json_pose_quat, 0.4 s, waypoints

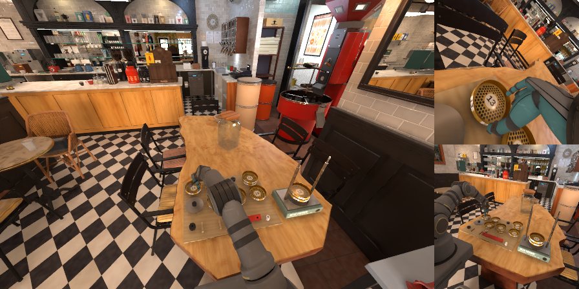R 663 145 67, -1 0 -100, 95 32 -1, 44, tips 13 1 105, 13 78 105, 5 37 62. Base. Camera 27 142 788, 81 -17 -56, -20 -98 0
{"arm": {"position": [0.663, 0.145, 0.067], "rotation": [0.001, -0.583, -0.812, 0.003], "gripper": 0.044, "thumb": [0.013, 0.001, 0.105], "index": [0.013, 0.078, 0.105], "middle": [0.005, 0.037, 0.062]}, "base": [0.000, 0.000, 0.000]}

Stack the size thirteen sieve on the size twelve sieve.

{"arm": {"position": [0.684, 0.165, 0.055], "rotation": [-0.001, -0.579, -0.815, 0.001], "gripper": 0.043, "index": [0.013, 0.077, 0.106]}}
